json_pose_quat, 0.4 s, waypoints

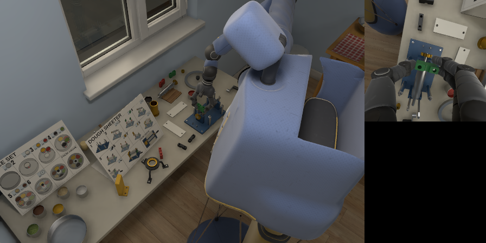R 384 -530 150, 9 14 -99, 98 -17 7, 42, tips 0 -33 176, 15 24 177, -15 39 179. Base. Camera 46 692 1523, 23 -60 -77, -94 -35 0
{"arm": {"position": [0.384, -0.530, 0.150], "rotation": [0.025, -0.761, -0.643, -0.081], "gripper": 0.042, "thumb": [0.000, -0.033, 0.176], "index": [0.015, 0.024, 0.177], "middle": [-0.015, 0.039, 0.179]}, "base": [0.000, 0.000, 0.000]}

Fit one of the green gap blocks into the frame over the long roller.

{"arm": {"position": [0.384, -0.530, 0.118], "rotation": [0.024, -0.761, -0.644, -0.076], "gripper": 0.027, "thumb": [0.000, -0.023, 0.174], "index": [0.015, 0.023, 0.177], "middle": [-0.015, 0.022, 0.176]}, "base": [0.000, 0.000, -0.001]}
